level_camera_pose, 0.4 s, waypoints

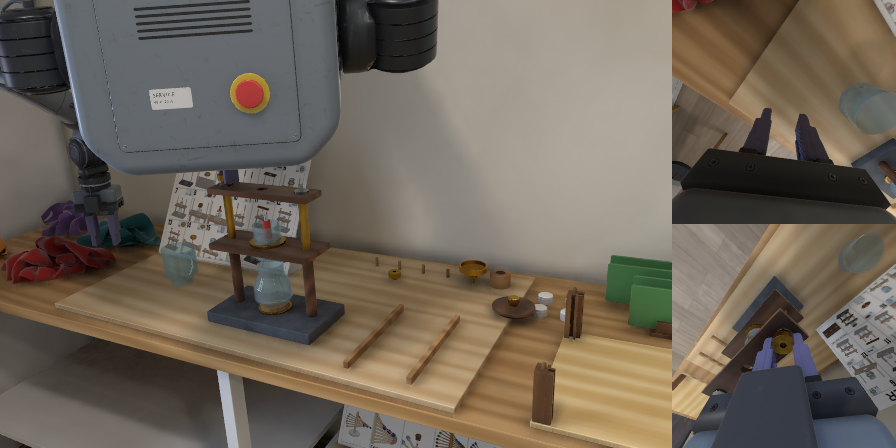R -234 301 1212, 0 100 0, -42 0 91, 27. L -560 468 1352, 0 100 -1, 100 0 1, 35. Base. Camera 611, -2 33 95, 100 7 0
R442575553500600500458500591027 L360617588500600499600500501035 B500500500

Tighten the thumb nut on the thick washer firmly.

R441575551500600500545500589021
